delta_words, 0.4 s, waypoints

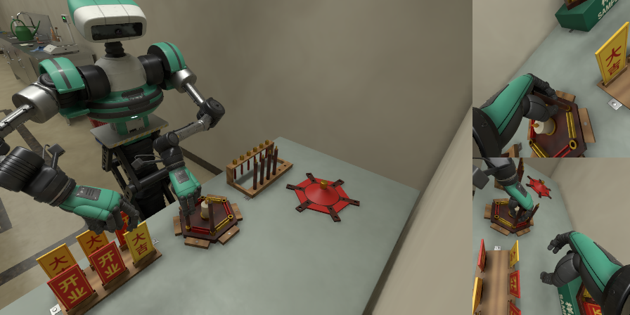R -285 449 394, 0 100 1, 98 -1 22, 52, tips 15 13 124, 24 80 125, 6 81 125, -10 40 66, -22 39 59. L -165 577 572, 4 100 -1, -57 3 82, 7, tips 15 -35 124, 24 -58 125, 6 -56 125, -10 -43 56, -22 -42 51. Base. Camera 689, 0 55 83, 100 1 0

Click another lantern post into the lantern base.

R right 0 open 1t500499500m500500500r500500499l500500499 L down 4 tipleft 1 close 7t500483494i498509497m499511494r500500500l501501500 B500500500
